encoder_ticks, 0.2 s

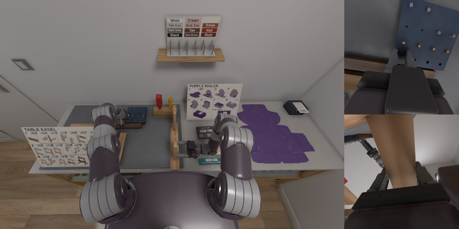R joints 13 81 32 77 -102 -87 -10, 338 -29 138, 2 100 -1, -100 2 0, 70. L joints 18 94 -10 57 21 19 -37, 636 352 55, 37 0 -93, 1 -100 0, 23. Torso joints 859. Base. Head -1 53. Camera 18 -1 926, 60 -1 -80, -2 -100 0
2198,2968,2410,2925,891,1053,1936,70,2256,3119,1930,2702,2286,2262,1631,23,859,0,0,2048,2033,2651

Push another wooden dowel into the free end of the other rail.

2196,2968,2410,2924,891,1054,1933,59,2255,3120,1930,2701,2278,2260,1638,23,859,0,0,2048,2034,2651
